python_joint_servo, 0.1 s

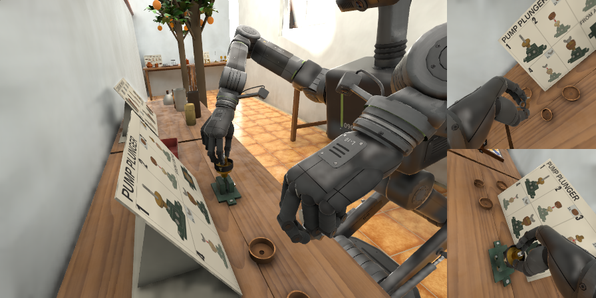R joints -37 137 49 119 91 -35 34, 491 -118 122, 0 0 -100, 76 65 0, 26, tips 15 27 125, 24 67 126, 6 68 126, -10 40 66, -21 39 60. L joints 108 65 -73 119 77 -81 44, 500 252 187, 0 -1 -100, -98 17 0, 15, tips 15 -30 124, 24 -60 125, 6 -59 125, -10 -43 56, -22 -42 51. Torso joints 156. Base. Camera 678 429 416, -30 -86 -42, -93 35 -5
right.servo_j([-0.637, 2.388, 0.858, 2.073, 1.592, -0.619, 0.592])
right.gripper.move(0.026)
right.move_thumb(0.015, 0.027, 0.125)
right.move_index(0.024, 0.067, 0.126)
right.move_middle(0.006, 0.068, 0.126)
right.move_ring(-0.010, 0.040, 0.066)
right.move_little(-0.021, 0.039, 0.060)
left.servo_j([1.881, 1.137, -1.281, 2.071, 1.351, -1.414, 0.769])
left.gripper.move(0.015)
left.move_thumb(0.015, -0.030, 0.124)
left.move_index(0.024, -0.060, 0.125)
left.move_middle(0.006, -0.059, 0.125)
left.move_ring(-0.010, -0.043, 0.056)
left.move_little(-0.022, -0.042, 0.051)
torso.move(0.156)
base.move(0.000, 0.000, 0.000)

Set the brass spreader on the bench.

right.servo_j([-0.640, 2.387, 0.854, 2.075, 1.585, -0.615, 0.597])
right.gripper.move(0.017)
right.move_thumb(0.015, 0.032, 0.125)
right.move_index(0.024, 0.061, 0.126)
right.move_middle(0.006, 0.062, 0.125)
right.move_ring(-0.010, 0.040, 0.067)
left.gripper.move(0.000)
left.move_thumb(0.017, -0.043, 0.120)
left.move_index(0.023, -0.053, 0.123)
left.move_middle(0.006, -0.055, 0.123)
left.move_ring(-0.011, -0.043, 0.056)
